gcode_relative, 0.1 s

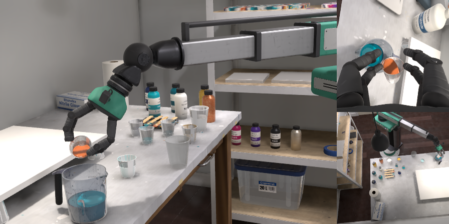R -14 1010 184, -4 65 -76, 44 70 56, 44, tips 18 -31 146, 18 30 146, -18 31 147, -18 -31 147. Camera -1006 1162 511, 90 -34 -26, -37 -93 -5

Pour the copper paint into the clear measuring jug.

G91 G1 X-1.3 Y-0.5 Z-1.0 A-0.3 B-1.9 C2.1 S44.9
